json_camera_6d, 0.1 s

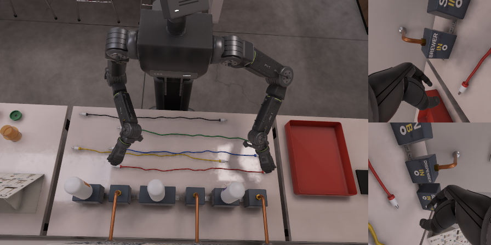R -346 177 1284, -66 28 70, -3 92 -40, 14, tips 12 20 104, 13 58 106, 5 36 63, -9 33 55, -18 33 51. L 421 221 1316, 56 35 75, 4 -92 40, 15, tips 12 -20 105, 13 -59 105, 5 -36 62, -8 -34 56, -18 -33 50. Base. Camera 1381, 6 -39 -92
{"right": {"position": [-0.346, 0.177, 1.284], "rotation": [0.750, 0.284, 0.598, -0.032, 0.918, -0.396], "gripper": 0.014, "thumb": [0.012, 0.020, 0.104], "index": [0.013, 0.058, 0.106], "middle": [0.005, 0.036, 0.063], "ring": [-0.009, 0.033, 0.055], "little": [-0.018, 0.033, 0.051]}, "left": {"position": [0.421, 0.221, 1.316], "rotation": [-0.825, 0.197, 0.530, 0.036, -0.917, 0.397], "gripper": 0.015, "thumb": [0.012, -0.020, 0.105], "index": [0.013, -0.059, 0.105], "middle": [0.005, -0.036, 0.062], "ring": [-0.008, -0.034, 0.056], "little": [-0.018, -0.033, 0.050]}, "base": [0.000, 0.000, 0.000]}

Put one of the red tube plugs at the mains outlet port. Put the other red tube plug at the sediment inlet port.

{"right": {"position": [-0.347, 0.177, 1.284], "rotation": [0.751, 0.284, 0.596, -0.032, 0.917, -0.397], "gripper": 0.014, "thumb": [0.012, 0.020, 0.104], "index": [0.013, 0.058, 0.106], "middle": [0.005, 0.036, 0.063], "ring": [-0.009, 0.034, 0.056], "little": [-0.018, 0.033, 0.051]}, "left": {"position": [0.421, 0.220, 1.316], "rotation": [-0.824, 0.198, 0.532, 0.036, -0.917, 0.398], "gripper": 0.015, "thumb": [0.012, -0.019, 0.105], "index": [0.012, -0.059, 0.105], "middle": [0.005, -0.036, 0.062], "ring": [-0.008, -0.033, 0.055], "little": [-0.017, -0.033, 0.050]}, "base": [0.009, 0.013, 0.003]}
